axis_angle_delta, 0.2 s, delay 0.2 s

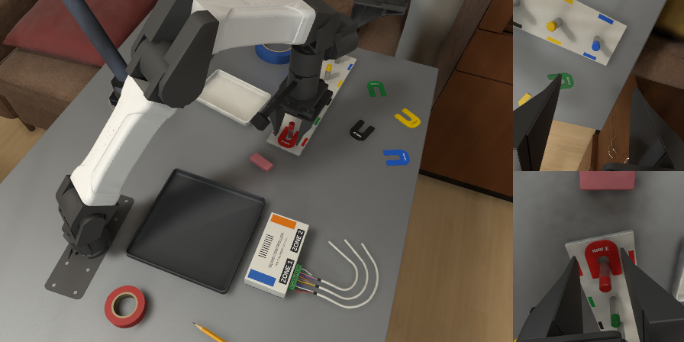R 332 10 33, 1 -1 -100, -98 22 -1, 46. L 398 297 132, 2 -4 -100, -1 100 -4, 75. Camera 411 -508 675, -15 54 -83, 96 29 2

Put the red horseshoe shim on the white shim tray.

right position: 0.1 0.0 -0.7; rotation: 0.24 -0.15 0.96 0.8
left position: 0.0 0.0 0.0
